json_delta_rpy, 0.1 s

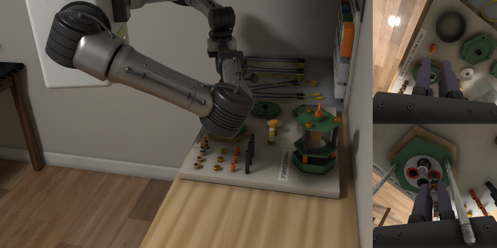R 401 64 107, 0 0 -100, 76 -65 0, 13. L 381 245 193, 0 0 -100, 99 10 0, 17. Base. Camera 339 -1117 728, -6 87 -48, 100 4 -6

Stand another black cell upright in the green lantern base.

{"right": {"position": {"x": -0.1, "y": -0.1, "z": -1.0}, "grip": 0.00}, "left": {"position": {"x": -0.5, "y": -0.2, "z": -0.1}}}
